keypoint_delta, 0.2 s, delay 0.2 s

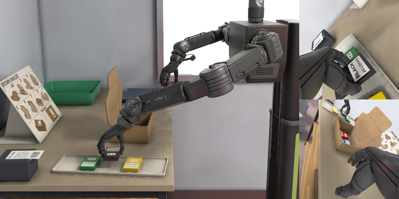R 97 464 2096, -3 100 -4, -66 -5 -75, 62, tips 13 2 104, 17 76 106, 3 77 105, -11 77 102, -23 78 90. L -146 575 1474, 0 100 0, 100 0 -9, 50, tips 13 -9 104, 18 -71 105, 3 -71 105, -11 -71 103, -23 -67 92. Base. Camera 1425, 0 25 97, 100 2 0

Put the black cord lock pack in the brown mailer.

R500500500497500496503500503t500500500i500500500m500500500r500500500 L520463538481501487518501516t500484498i500509499m500506499r500501499l500499500 B500500500
